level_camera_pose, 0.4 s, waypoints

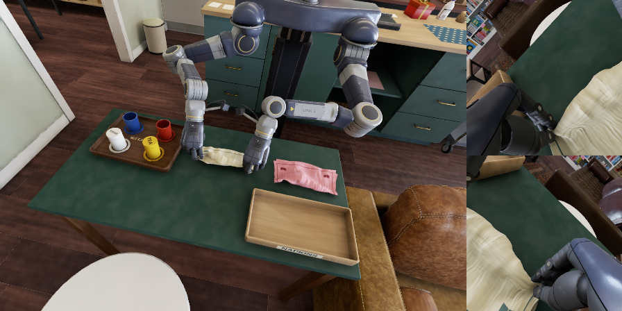R -82 631 521, 0 100 1, -4 1 -100, 0, tips 15 39 125, 25 50 126, 5 50 127, -10 42 57, -22 41 51. L 104 630 470, 1 100 1, 40 -2 92, 0, tips 15 -39 125, 25 -50 126, 9 -51 126, -10 -42 56, -22 -42 51. Base. Camera 670, 6 77 64, 100 -8 0
R479658380500600501496501400000t500500500i500500500m500500500r500500500l500500500 L526658368501600501540498592000t500500500i500500500m500500500r500500500l500500500 B500500500

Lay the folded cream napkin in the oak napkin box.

R480656380500600501497501400000t502521492i496490496m500488494r499501499 L526656368501600502540498592000t502480492i496510496m497511494r500499499l500500499
